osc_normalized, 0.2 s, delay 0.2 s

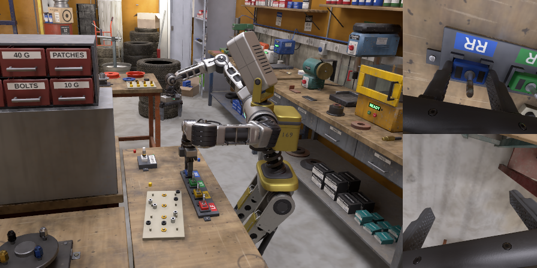R 478 -355 132, 0 0 -100, 75 66 0, 110. L 356 108 35, 0 0 -100, -26 96 0, 49. Base. Camera 307 1503 757, 0 -93 -36, -100 -1 4

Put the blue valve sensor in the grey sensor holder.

[0.000, 0.000, 0.000, 0.000, 0.000, 0.000, -1.00, -0.002, 0.000, -0.003, 0.003, 0.000, 0.000, -0.13, 0.000, 0.000, 0.000]
